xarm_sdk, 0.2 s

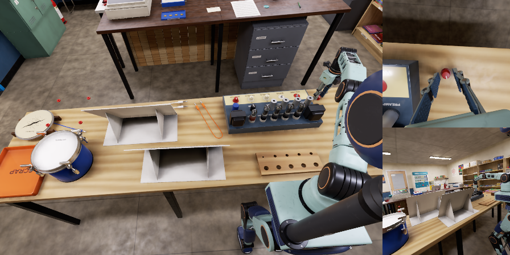R 658 -325 30, 0 -1 -100, 31 -95 1, 40. Base. Camera -153 432 945, 57 2 -82, -5 -100 -6
arm.set_servo_cartesian([657.5, -325.2, 29.9, 179.2, 0.1, 18.3])
arm.set_gripper_position(249)
base.move(0.0, 0.0, 0.0)

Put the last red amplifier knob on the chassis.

arm.set_servo_cartesian([657.2, -324.7, 26.7, 179.1, 0.0, 18.3])
base.move(0.1, -0.1, 0.0)
